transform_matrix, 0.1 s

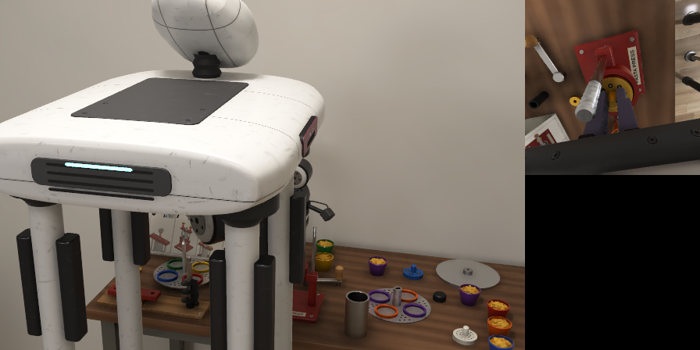R 519 -112 144, -1 0 -100, -100 1 1, 13. Base. Camera -933 -356 874, 92 21 -33, 23 -97 1
matrix: -0.014 -1.000 -0.006 0.519 -1.000 0.014 -0.001 -0.112 0.002 0.006 -1.000 0.144; gripper: 0.013
base: 0.000 0.000 0.000

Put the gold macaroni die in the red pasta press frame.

matrix: -0.014 -1.000 -0.006 0.519 -1.000 0.014 -0.002 -0.112 0.002 0.006 -1.000 0.132; gripper: 0.000
